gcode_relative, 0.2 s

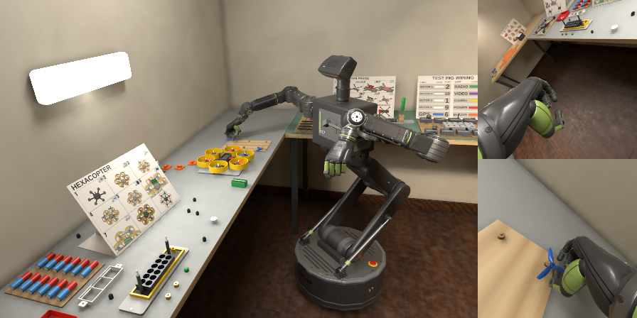R 336 -652 837, 1 1 -100, 72 -69 0, 8, tips 17 30 107, 18 64 108, 6 43 75, -10 40 66, -21 39 59. L 399 397 1008, 0 0 -100, -94 -35 0, 7, tips 17 -31 106, 18 -63 108, 6 -43 74, -10 -41 66, -21 -39 60. Base. Camera 1157 1283 1590, -37 -84 -39, -90 43 -8

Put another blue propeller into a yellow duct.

T1 G91 G1 X0.2 Y-1.9 Z-5.9 A0.2 B-0.3 C1.3 S8.5
T2 G91 G1 X0.0 Y0.0 Z0.0 A0.0 B0.0 C0.0 S7.6
